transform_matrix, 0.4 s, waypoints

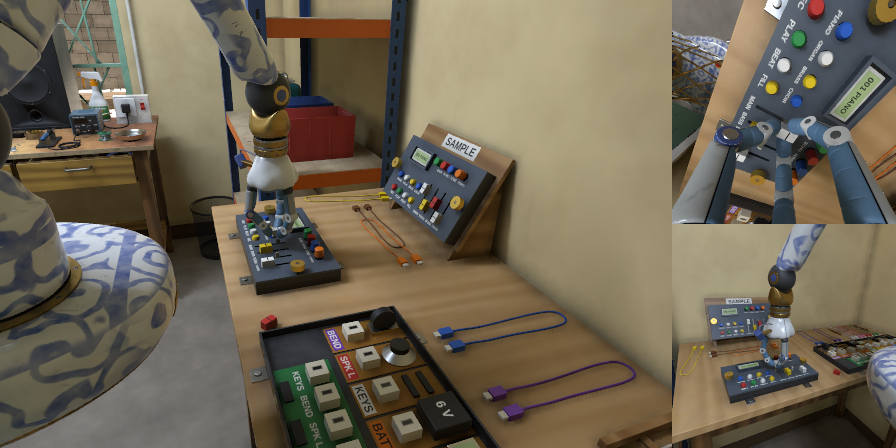R 405 270 60, 1 1 -100, 100 1 1, 11, tips 0 -13 146, 12 7 146, -12 7 146. Base. Camera 270 -465 426, 30 85 -43, 95 -32 1
matrix: -0.007 1.000 0.006 0.405 1.000 0.007 0.010 0.270 0.010 0.006 -1.000 0.060; gripper: 0.011; thumb: 0.000 -0.013 0.146; index: 0.012 0.007 0.146; middle: -0.012 0.007 0.146
base: 0.000 0.000 0.000

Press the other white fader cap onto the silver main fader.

matrix: 0.019 1.000 0.006 0.404 1.000 -0.019 0.009 0.270 0.009 0.006 -1.000 0.053; gripper: 0.000; thumb: 0.000 -0.005 0.142; index: 0.001 0.001 0.141; middle: -0.001 0.001 0.141
base: 0.000 0.000 -0.001
